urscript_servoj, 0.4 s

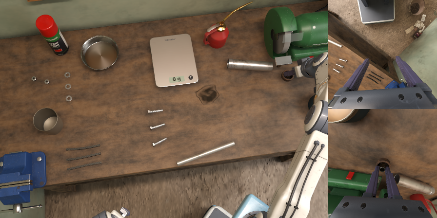R joints 78 62 67 19 39 -54, 459 -775 32, 25 -19 -95, 61 79 0, 18. L joints -23 12 110 0 58 23, 622 43 235, 0 0 -100, 0 100 0, 80. Torso joints 770. Camera 542 -64 1210, 18 -24 -95, -80 -60 0
servoj([1.3585, 1.0745, 1.1638, 0.3330, 0.6844, -0.9407]) # right
rq_move(196) # right
servoj([-0.3936, 0.2158, 1.9151, 0.0000, 1.0105, 0.3939]) # left
rq_move(0) # left
set_torso([0.770])

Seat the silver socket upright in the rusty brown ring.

servoj([1.3555, 1.0828, 1.1538, 0.3227, 0.6918, -0.9289]) # right
rq_move(133) # right
servoj([-0.3939, 0.2162, 1.9142, -0.0001, 1.0115, 0.3942]) # left
